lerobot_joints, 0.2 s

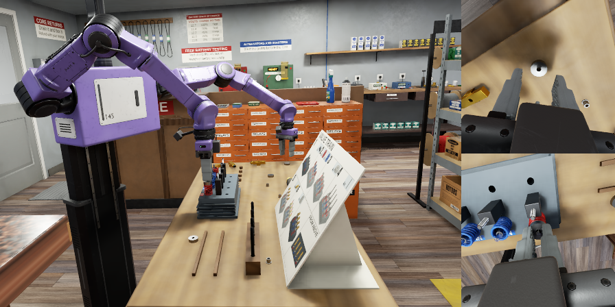R joints 127 -12 41 92 -24 -53 47, 437 51 147, 0 0 -100, 50 -86 0, 13. L joints 116 66 9 55 122 64 -152, 419 687 69, 0 0 -100, 99 -17 0, 43. Torso joints 828. Base. Camera 1084 -742 474, -55 80 -25, 83 56 -5
{"right_j1.pos": 126.7, "right_j2.pos": -11.5, "right_j3.pos": 41.2, "right_j4.pos": 92.0, "right_j5.pos": -23.8, "right_j6.pos": -53.0, "right_j7.pos": 47.3, "right_grip.pos": 14, "left_j1.pos": 116.0, "left_j2.pos": 65.6, "left_j3.pos": 8.9, "left_j4.pos": 55.3, "left_j5.pos": 122.0, "left_j6.pos": 64.2, "left_j7.pos": -152.0, "left_grip.pos": 45, "t1.pos": 828.3, "forward.pos": 0.0, "left.pos": 0.0, "turn_left.pos": 0.0}

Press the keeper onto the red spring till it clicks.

{"right_j1.pos": 125.5, "right_j2.pos": -12.0, "right_j3.pos": 40.8, "right_j4.pos": 91.5, "right_j5.pos": -24.8, "right_j6.pos": -52.2, "right_j7.pos": 47.4, "right_grip.pos": 14, "left_j1.pos": 116.1, "left_j2.pos": 65.6, "left_j3.pos": 8.8, "left_j4.pos": 55.3, "left_j5.pos": 122.0, "left_j6.pos": 64.2, "left_j7.pos": -152.0, "left_grip.pos": 45, "t1.pos": 828.0, "forward.pos": 0.0, "left.pos": 0.0, "turn_left.pos": 0.0}
